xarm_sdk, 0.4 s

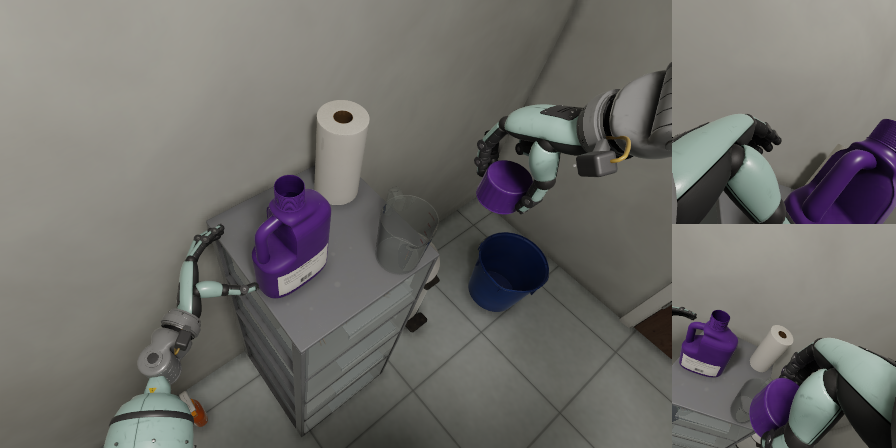R 493 71 439, 0 0 -100, 83 55 0, 51, tips 16 11 125, 24 77 125, 6 76 125, -10 44 55. L 505 456 132, 71 -69 -15, -70 -67 -25, 96, tips 15 18 120, 21 -111 121, 4 -111 122, -12 -112 119. Camera 102 260 838, 59 2 -81, 13 -99 6
right.set_servo_cartesian([492.6, 71.3, 438.6, -179.9, 0.1, 123.6])
right.set_gripper_position(452)
right.move_thumb(15.6, 10.6, 124.5)
right.move_index(23.8, 77.2, 125.3)
right.move_middle(5.8, 76.1, 125.4)
right.move_ring(-10.2, 43.7, 55.4)
left.set_servo_cartesian([505.1, 455.9, 132.2, -121.2, -73.1, -104.2])
left.set_gripper_position(850)
left.move_thumb(14.8, 17.8, 119.9)
left.move_index(21.1, -111.0, 121.1)
left.move_middle(3.6, -111.4, 122.5)
left.move_ring(-12.3, -112.0, 118.6)

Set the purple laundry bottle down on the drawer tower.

right.set_servo_cartesian([492.6, 71.6, 438.2, -179.9, 0.1, 123.6])
right.set_gripper_position(322)
right.move_thumb(17.6, 23.6, 123.5)
right.move_index(23.5, 71.6, 125.2)
right.move_middle(6.8, 70.1, 124.4)
left.set_servo_cartesian([515.2, 459.5, 111.2, -99.6, -78.7, -138.7])
left.move_thumb(14.8, 24.6, 116.0)
left.move_index(21.1, -119.0, 115.7)
left.move_middle(3.6, -119.6, 117.1)
left.move_ring(-12.5, -120.2, 113.4)
